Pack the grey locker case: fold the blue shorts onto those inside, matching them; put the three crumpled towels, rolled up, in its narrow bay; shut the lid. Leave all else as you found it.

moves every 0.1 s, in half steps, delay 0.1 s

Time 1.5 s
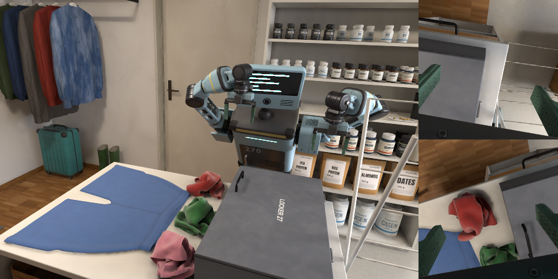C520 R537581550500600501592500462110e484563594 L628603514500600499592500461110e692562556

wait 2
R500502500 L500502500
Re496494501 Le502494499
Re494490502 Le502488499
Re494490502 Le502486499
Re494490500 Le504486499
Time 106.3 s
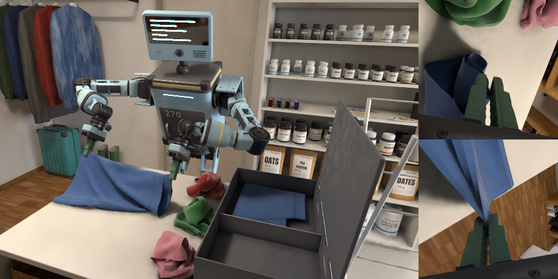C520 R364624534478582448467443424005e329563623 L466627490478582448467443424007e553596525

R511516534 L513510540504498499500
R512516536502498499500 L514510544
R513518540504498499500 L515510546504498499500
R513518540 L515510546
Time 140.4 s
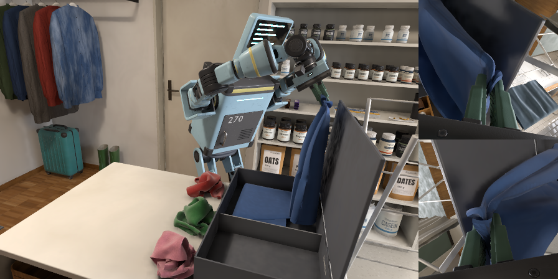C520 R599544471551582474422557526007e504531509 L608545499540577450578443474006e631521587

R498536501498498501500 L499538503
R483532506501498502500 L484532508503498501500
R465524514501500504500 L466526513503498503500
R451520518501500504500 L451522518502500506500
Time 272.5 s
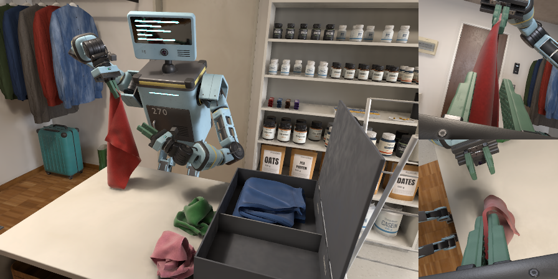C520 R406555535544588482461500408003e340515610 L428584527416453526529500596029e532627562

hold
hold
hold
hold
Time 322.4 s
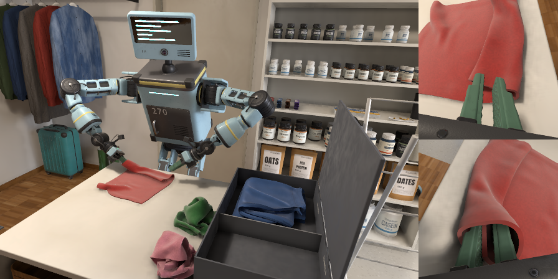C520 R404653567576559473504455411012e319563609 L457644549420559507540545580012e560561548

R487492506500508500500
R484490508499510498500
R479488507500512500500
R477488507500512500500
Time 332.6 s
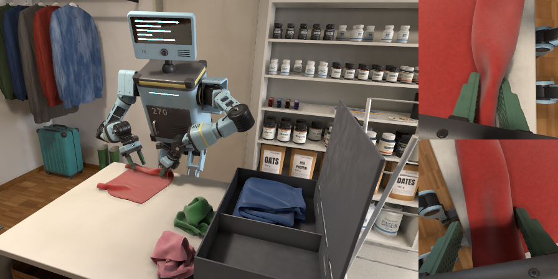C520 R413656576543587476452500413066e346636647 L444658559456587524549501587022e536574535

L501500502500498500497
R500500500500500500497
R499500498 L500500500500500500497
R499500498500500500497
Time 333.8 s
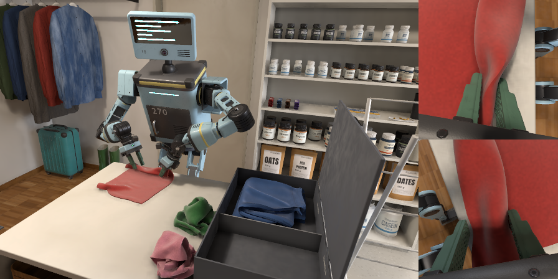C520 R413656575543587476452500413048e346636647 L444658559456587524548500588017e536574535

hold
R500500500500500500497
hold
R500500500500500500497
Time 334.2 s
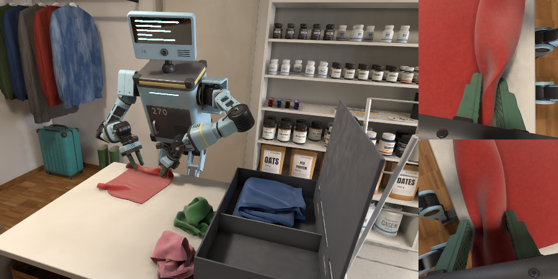C520 R413656575543587476452500413042e346636647 L444658559456587524548500588017e536574535

hold
R500502500500500500497
hold
R500500500500500500497
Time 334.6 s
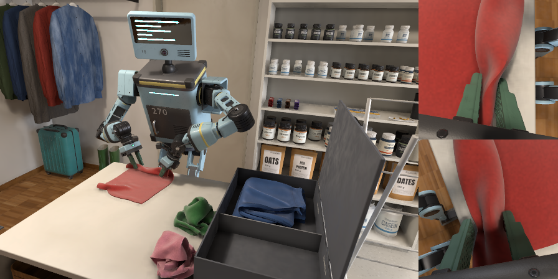C520 R413656575543587476452500413036e346636647 L444658559456587524548500588017e536574535

hold
R500500500500500500497
hold
R500500500500500500497
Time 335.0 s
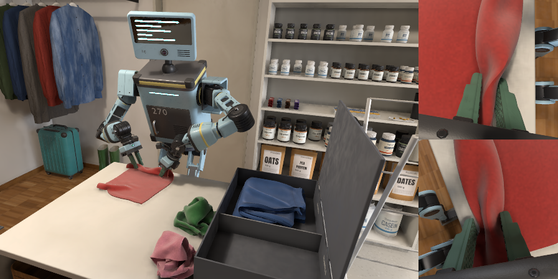C520 R413656575543587476452500413030e346636647 L444658559456587524548500588017e536574535

hold
R500500500500500500497
hold
R500502500500500500497
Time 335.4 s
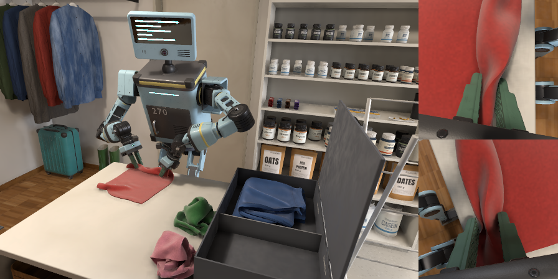C520 R414656575544587476452500413024e346636647 L444658559456587524548500588017e536574535

hold
hold
R497502499500500500497 L499500498500500500497
R497502497
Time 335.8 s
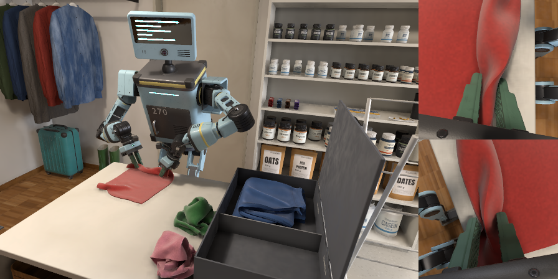C520 R414656575544586475452500412019e346636647 L444658559456587524548500588017e536574535

R496502495508500498497 L499500498507500496497
R496500495520500491500 L499498496520500489500
R494500496529500486497 L496496495529500484500e474496492
R496500495532500483500 L496494495530500484500
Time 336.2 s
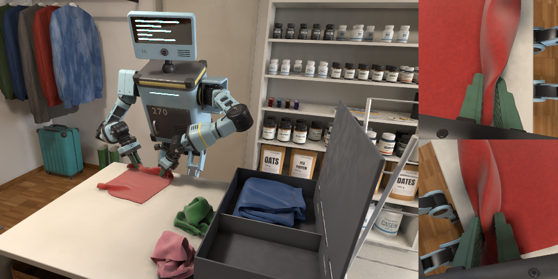C520 R413656575548586484452510413014e346636645 L444658558461586532548489587013e535573535

R496498495532500483500 L497492497530500484500
R497496497530500484500 L497494499532500483500
R499496496530502484500 L497494497533500485500
R499496496530500484500 L497494497531500486500
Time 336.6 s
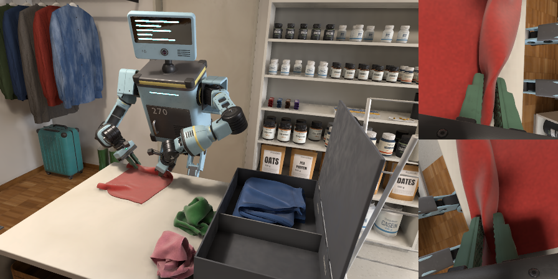C520 R413655574559581504455537419014e347636639 L444657557472581552544463582013e529576534

R498496494530500484500 L497494497530500484500
R498494494530500484500 L497494497530500484500
R497496497530500484500e504496473 L497496497530500484500e459518497
R497496497530500484500e492488475 L497496497530500484500
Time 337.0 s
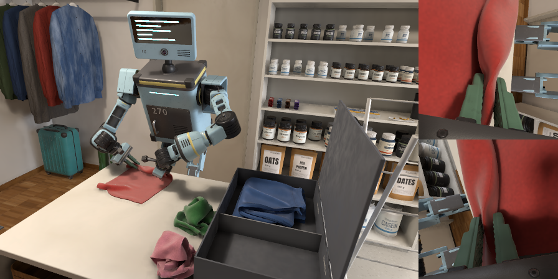C520 R412654573569569522462560430014e350636633 L443656557481570569538440570013e522581533

R499498496523500486500 L499496496523500488500
R499498498511502494500e494494489 L499498498513500494500
hold
R500498500500500500500
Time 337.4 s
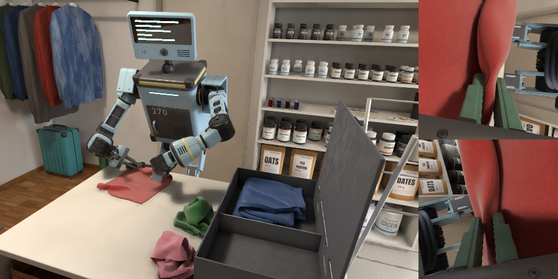C520 R412653572574560531466572439014e349634629 L443655556486560579533428561013e516584533

hold
hold
R496504493492500502508 L496502495493502504509
R491506486485500507516 L494504487486502509517
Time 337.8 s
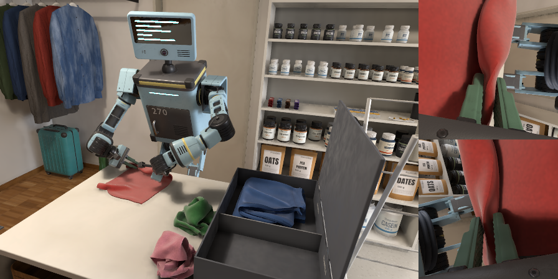C520 R412653572574561530466572439014e348634629 L443655556486561578534429561014e516584533

R490504482477500512500 L490504482477500512500
R489502480471500516509 L492504482471500514509
R489502480468500519500 L491502480468500517500
R487504479466500519509 L488506477466498518509
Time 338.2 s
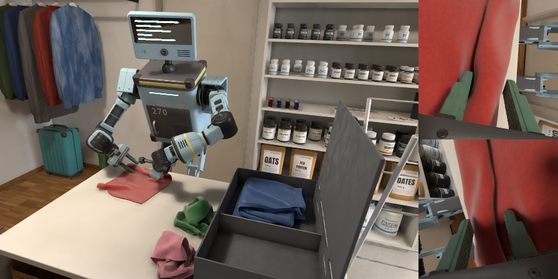C520 R410654568567572518460555427039e346633629 L441656552480572566541445573039e518581533

R486502477468498517500 L487504475468498517500e521476499
R486502475470500516508 L487504475468500517509e519476500
R487500473470500516500 L487504475470500516500e515480501
R487502475471500516506 L486502475471500516506
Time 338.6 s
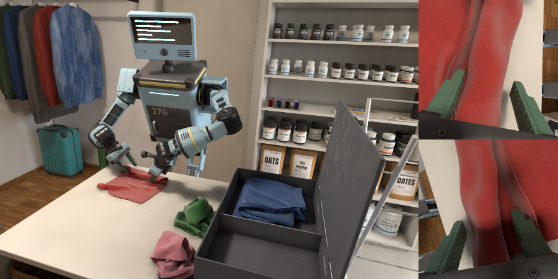C520 R407654563557582499454530416056e344631631 L438656547469583547546470584056e523576532

R486500475477500512500 L487500475477500512500
R486500475482500510503 L487500475482500510503
R486500475487500506500 L486500475488500508500
R488500477491500505500 L488500477491500505500
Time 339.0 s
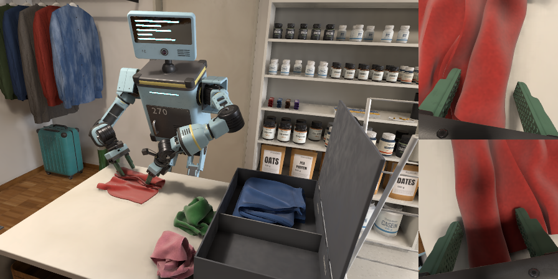C520 R404655558549586485452512413065e342630632 L435656542461586533548488587065e525574533

R489500478493500504500 L489500478492500502500
R490498482 L490498482494500502500
R495500491498500501500 L494500489
R499500496 L499500496
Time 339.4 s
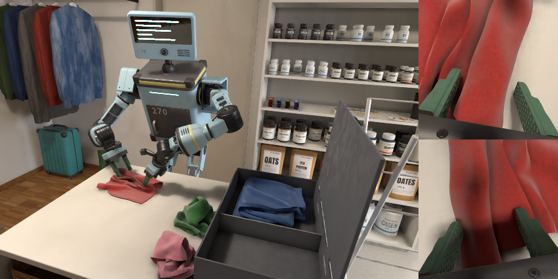C520 R401655553547586482452507412065e342630630 L433656538459587529549493587065e524574532

hold
hold
hold
R503504503491500505497 L500506500491498505497
R504508507482502510500 L502512499484498509500
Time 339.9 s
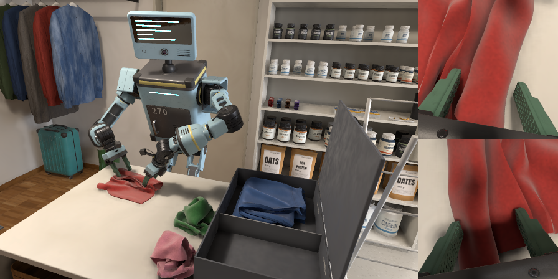C520 R401655553547586481452506412064e342630630 L433656537459587528548494587065e524574532

R506510511482502510497 L503512503482500510497
R506508513484500509500 L503508503482500510497
R506506513486498509497 L501506504485500507500e508486499
R506506511487500506500 L504504505487500506497
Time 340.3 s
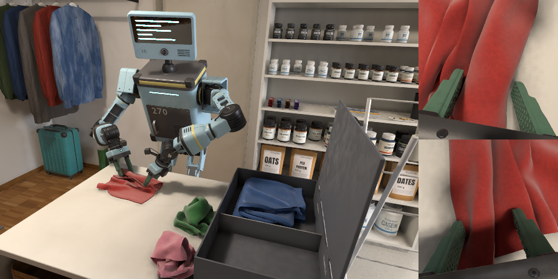C520 R403656555540586469452491413055e342631635 L433658538452586517548509587059e527573533

R506508511489500506497 L502502506489500506500
R502506508491500505500 L502500506493500504497
R502502506497500503497 L502500506497500503500
R502500506 L503500503498500501497
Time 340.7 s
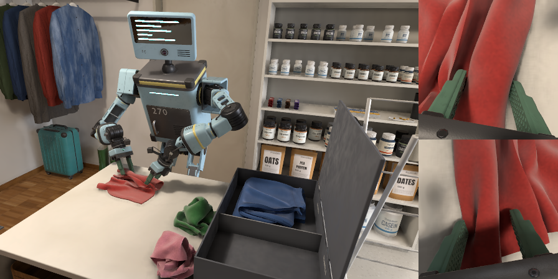C520 R404657557537585463452483414049e341632639 L434658539449585511547517586053e528572533

R501500502500500500497
R500500500 L499500498500500500497
R499498496500500500497 L497498497
R499496496 L497496497502500499497
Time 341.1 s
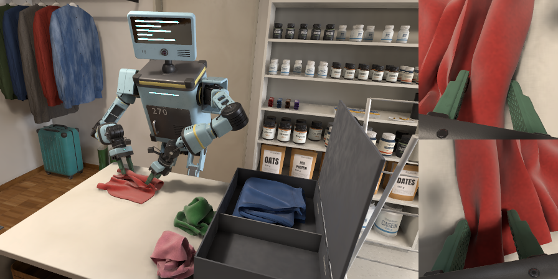C520 R404656558537585463452483414043e341632640 L434658539448585511547518586047e529572533

R499492498511500494497 L500492500511500494500
R501486504522500489500 L504486505522500489497e486488496
R505484509525500486497 L504482511527500485500
R506484513525500486500 L506482517527500485497
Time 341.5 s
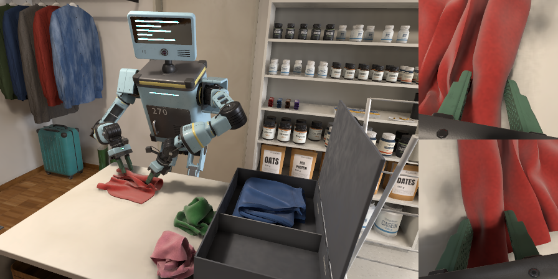C520 R404654558541586472452494413037e342632637 L434656540454586520548506588041e527570533

R509486516527500487497e499492477 L509484522527500487500
R510488518527500487500 L512486523525500487497
R513490521525500486497 L515488527525502487500
R514492523525500486500 L514490529527502487497
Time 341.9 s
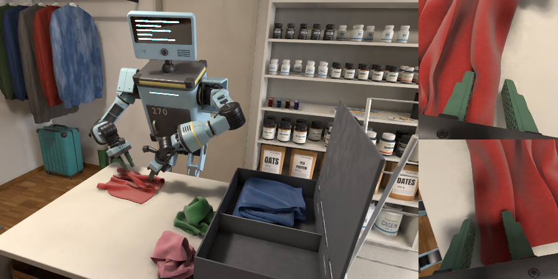C520 R406651562551585489452517414031e342630632 L436653544463585537547483587035e526571532

R513494525525500486497 L514494529527500487500
R513496525527500485500 L516496529527500485497
R514500525527500487497 L516500529525500486500
R514502523525500487500 L514502529525500487497
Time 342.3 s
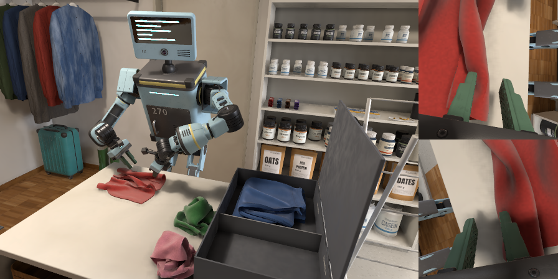C520 R409650567560580505455539419025e343631631 L440652551472580554544461581029e524573532

R511504522525500486497 L514502525525500487500e485514499
R511506520527500485500 L512504523527500485497
R509508516527500485497 L511508520527500485500
R507510515525500487500 L509510516525500487497
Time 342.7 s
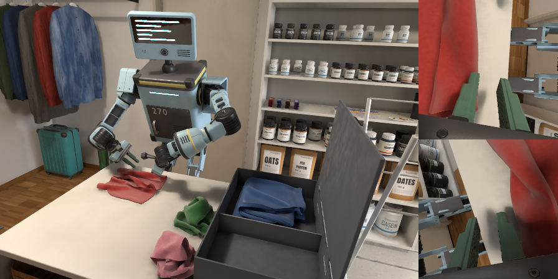C520 R412651572568570520461558429019e346633631 L443653556480570568539442571023e522577532

R506510511525500487497 L506508511525500487500
R504510507523500486500e502500493 L502508508523500488497
R501506502514500491497e496496493 L501506504515500493500
L500502500505500496497
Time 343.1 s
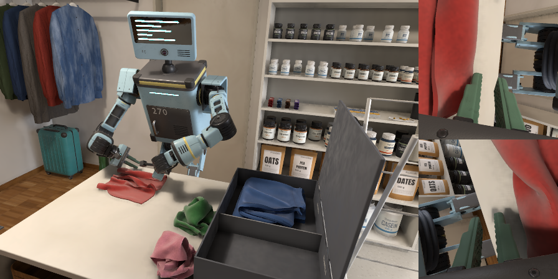C520 R413653574575559532468574440013e348634630 L444655558486559580533427560017e517583533

R500498500500500500497
L500502500500500500497
R500500500500500500505 L500500500498502501500
R496492495493500504500 L499492498491502505504
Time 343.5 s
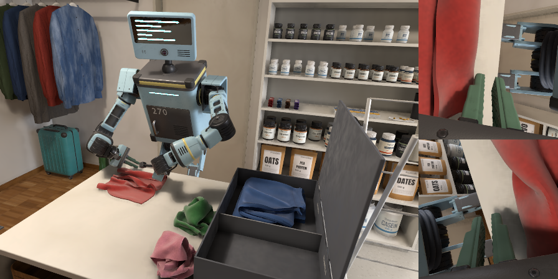C520 R413653574575558532468574441011e347633629 L444655558487558580532426559011e516584533

R495484491484500509507 L498484494484500509511
R494480489478500511500 L498480494480500511500
R494480489478500511508 L498478494478500511509
R494478489479500513500 L496480493477500512500e523462499
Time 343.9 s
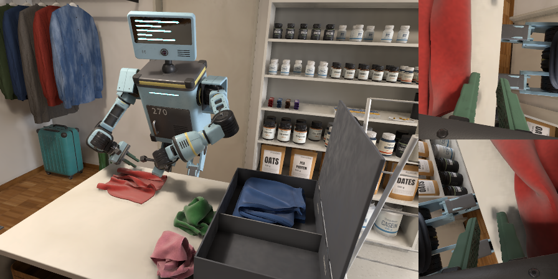C520 R412649572571566525463564433029e346632629 L444651557483566573537436567029e520580532

R494478487477500514510 L495480491477500512509
R492480488475500513500 L496480489475500513500
R494482487475500513510 L497482490473500515511
R494480487473500515500 L494482489473500515500
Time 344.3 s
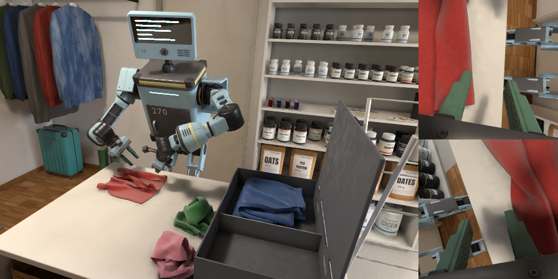C520 R410645569564576512457547423047e343630629 L443647555476577559543454577047e525572532

R494482487471500516510 L494484487473500513510
R494484487473500515500 L494486487473500513500
R494484487473500515509 L494484487473500515509
R494484489475500514500 L494484487473500515500
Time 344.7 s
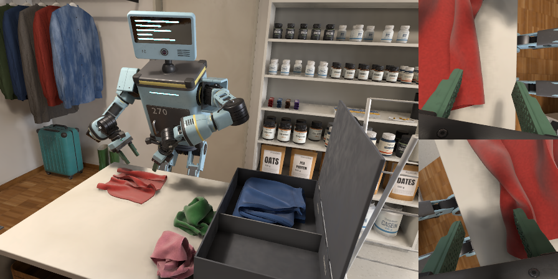C520 R409641566554584495453525415067e340628628 L441643553467584543547476585068e530566533

R495486491477500512508 L494488487475500513508e514472504
R494488489477500512500 L494490487478500511500e509474503
R495490491477498512508 L492490488479500513507
R495490491478498511500 L494492487478500511500
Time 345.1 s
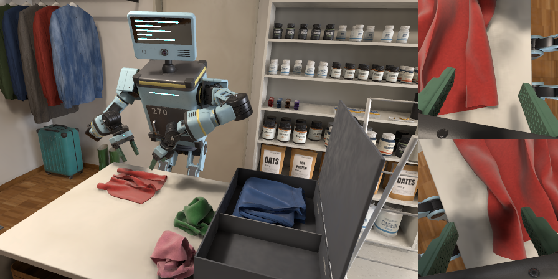C520 R407638564545587479452504413084e339627629 L440640550458587527549496587084e533561534

R496494493482500510500 L496492489482500510500
R497496497489500506500 L498494492489500506500
hold
hold
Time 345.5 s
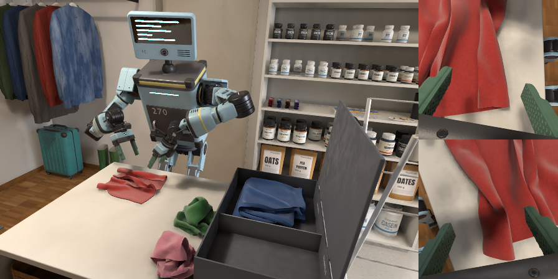C520 R407637563540586470452492413085e338626630 L439639548452586518549509587085e535559535

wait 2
R501500497498500501500
R500500494497498503500
R499498490493494504500
R498496486489492504500
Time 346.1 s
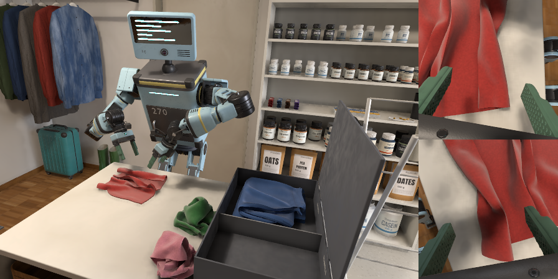C520 R407637562540586469453490412085e338626630 L439639548453586518549509587085e535558535

R497496484487490504500
R496494480484488508500e488488496
R494492475480484511500e485484494
R493492471477482512500e488486496
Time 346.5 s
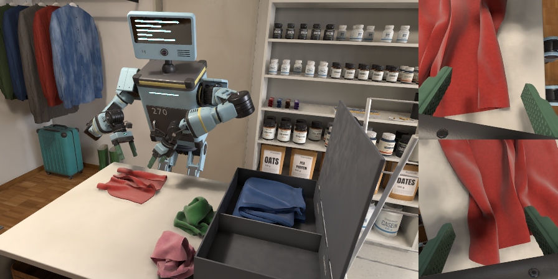C520 R406636559539584463460479411085e336625629 L439639548453586518549509587085e535558535

R492492469475480513500e489488497
R491488467471480516500e486486496
R493484465468476519500
R490482463467474521500
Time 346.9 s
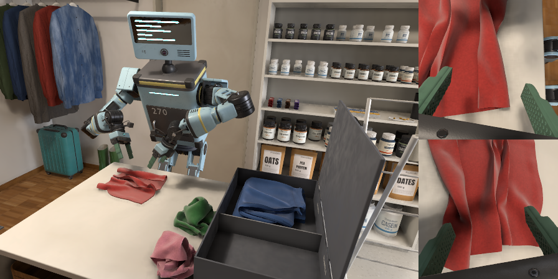C520 R404634552536580452476459412085e333622628 L439639548453586518549509587085e535558535

R489480461464472525500
R489478459461470528500e482478497
R487474460459470530500e480474496
R487472460459468535500e480476498
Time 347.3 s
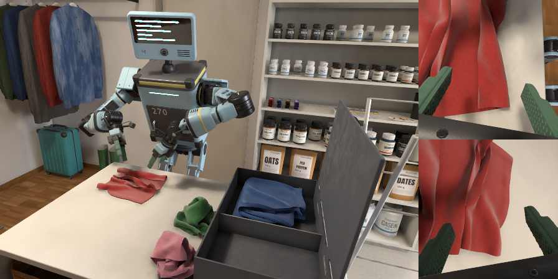C520 R402630543534571439505434425085e330618627 L439639548453586518549509587085e535558535

R489470459457466537500e482478497
R488466462455466542500e481474500
R489464466452466545500e481474500
R489462466451466550500e482474502
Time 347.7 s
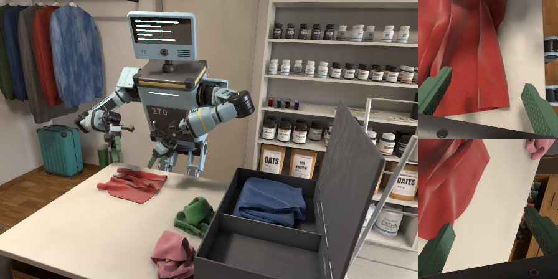C520 R399623535532558425542420456085e326612626 L439639548453586518549509587085e535558535

R490462470452466554500
R491458473449464557500
R493460479448464559500
R494458483449466563500
